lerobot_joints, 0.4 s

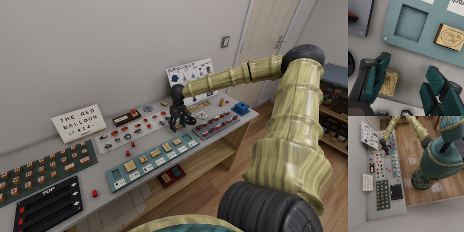R joints 138 70 22 115 96 64 -141, 601 -490 54, -1 1 -100, 9 100 1, 59. Torso joints 628. Base. Head -40 40. Camera 115 -56 682, 59 -49 -65, -64 -77 0
{"j1.pos": 138.1, "j2.pos": 69.7, "j3.pos": 21.6, "j4.pos": 114.6, "j5.pos": 95.9, "j6.pos": 64.2, "j7.pos": -140.6, "grip.pos": 53, "t1.pos": 628.5, "forward.pos": 0.0, "left.pos": 0.0, "turn_left.pos": 0.0, "pan.pos": -39.9, "tilt.pos": 40.1}

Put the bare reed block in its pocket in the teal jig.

{"j1.pos": 134.8, "j2.pos": 67.3, "j3.pos": 23.5, "j4.pos": 107.5, "j5.pos": 99.2, "j6.pos": 62.9, "j7.pos": -147.3, "grip.pos": 53, "t1.pos": 628.5, "forward.pos": 0.0, "left.pos": 0.0, "turn_left.pos": 0.0, "pan.pos": -39.9, "tilt.pos": 40.1}
